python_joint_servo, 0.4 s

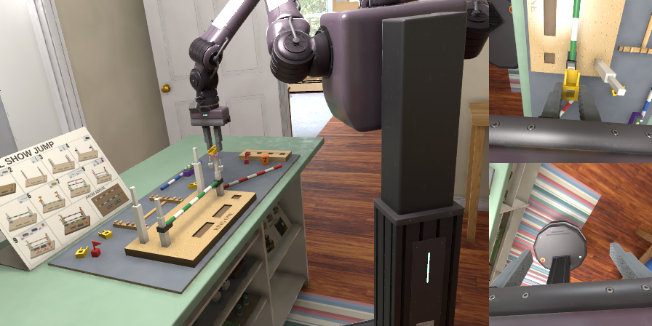R joints 122 36 -106 113 -84 25 165, 420 -136 1099, 0 0 -100, 0 -100 0, 110. L joints 138 -5 121 133 40 20 113, 275 427 1011, 0 -1 -100, 55 83 0, 21. Torso joints 765. Base. Camera -910 471 1379, 93 -10 -34, -15 -98 -11
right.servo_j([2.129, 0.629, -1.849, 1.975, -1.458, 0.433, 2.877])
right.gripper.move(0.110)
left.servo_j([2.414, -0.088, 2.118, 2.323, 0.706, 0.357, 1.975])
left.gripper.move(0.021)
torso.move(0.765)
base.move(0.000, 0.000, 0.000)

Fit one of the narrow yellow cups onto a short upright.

left.servo_j([2.389, -0.058, 2.115, 2.321, 0.701, 0.326, 1.952])
left.gripper.move(0.012)
